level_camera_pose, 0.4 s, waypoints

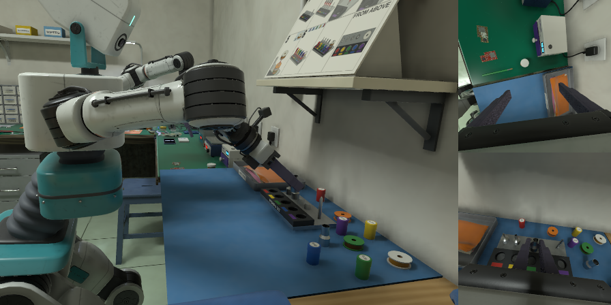R 188 249 771, 74 65 17, 23 0 -97, 22. L -76 157 1154, 36 93 9, 90 -37 21, 128. Base. Camera 326, 1 21 98, 100 -4 0
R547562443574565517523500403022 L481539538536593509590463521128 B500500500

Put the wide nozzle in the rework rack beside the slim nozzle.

R554565449574564518523500403016 L481539539536593508590463521128
